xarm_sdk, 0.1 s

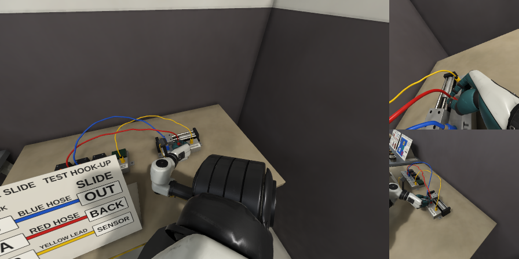R 293 -484 76, 62 -67 -41, -76 -65 -8, 0, tips 17 36 124, 17 54 125, 6 44 67, -10 40 59, -21 40 54. Base. Head -66 44. Camera 29 -77 633, 29 -66 -70, -91 -41 1
arm.set_servo_cartesian([293.2, -483.8, 76.4, -169.4, -65.2, -59.0])
arm.set_gripper_position(0)
arm.move_thumb(16.6, 35.6, 124.3)
arm.move_index(16.6, 54.2, 125.5)
arm.move_middle(6.5, 43.6, 67.4)
arm.move_ring(-9.6, 40.0, 59.5)
arm.move_little(-21.3, 39.6, 54.2)
base.move(0.0, 0.0, 0.0)
head.move(-65.6, 43.8)

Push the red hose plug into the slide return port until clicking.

arm.set_servo_cartesian([292.1, -484.1, 56.7, -169.7, -64.1, -58.8])
arm.move_thumb(17.7, 57.8, 115.2)
arm.move_index(20.2, 33.0, 116.0)
arm.move_middle(6.5, 43.6, 64.5)
arm.move_ring(-9.7, 40.1, 58.2)
arm.move_little(-21.3, 40.7, 52.2)
base.move(0.0, 0.1, 0.0)
